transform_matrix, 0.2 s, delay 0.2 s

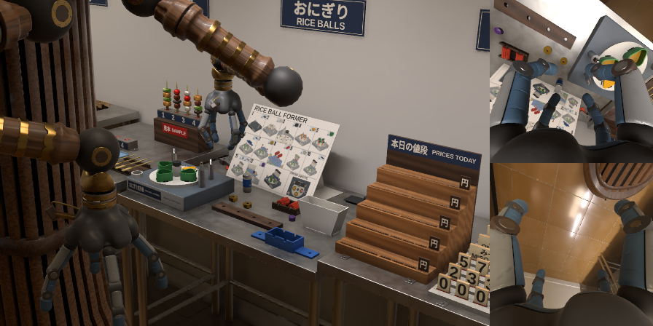R 301 -445 240, 0 0 -100, 77 64 0, 195, tips 0 -110 179, 109 0 179, 0 109 179, -109 0 179. L 183 597 223, -1 0 -100, -67 -74 1, 79, tips 0 49 179, 49 0 179, 0 -49 179, -49 0 179. Base. Camera 875 -1433 883, -27 90 -33, 96 29 1
right matrix: -0.639 0.769 -0.004 0.301 0.769 0.639 -0.002 -0.445 0.002 -0.004 -1.000 0.240; gripper: 0.195; thumb: 0.000 -0.110 0.179; index: 0.109 0.000 0.179; middle: 0.000 0.109 0.179; ring: -0.109 0.000 0.179
left matrix: 0.743 -0.669 -0.007 0.183 -0.669 -0.743 -0.001 0.597 -0.005 0.005 -1.000 0.223; gripper: 0.079; thumb: 0.000 0.049 0.179; index: 0.049 0.000 0.179; middle: 0.000 -0.049 0.179; ring: -0.049 0.000 0.179
base: 0.000 0.000 0.000

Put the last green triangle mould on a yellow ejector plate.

right matrix: -0.639 0.769 -0.003 0.301 0.769 0.639 -0.001 -0.445 0.001 -0.003 -1.000 0.240
left matrix: 0.849 -0.528 -0.003 0.299 -0.528 -0.849 0.001 0.602 -0.003 0.001 -1.000 0.210; thumb: 0.000 0.049 0.180
